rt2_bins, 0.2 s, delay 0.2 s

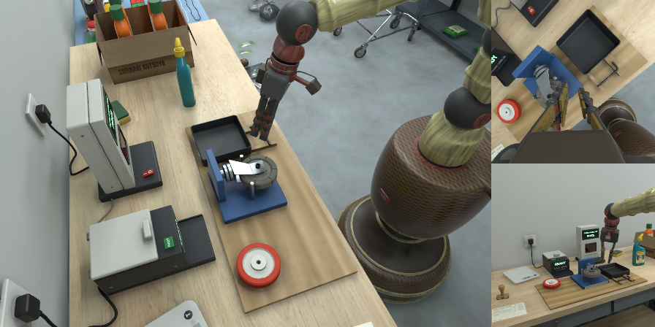R 661 -69 155, 24 -4 -97, -65 -75 -13, 23. Camera 890 508 754, -19 -61 -77, -94 33 -3

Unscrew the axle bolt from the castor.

0 137 144 127 138 143 49 211
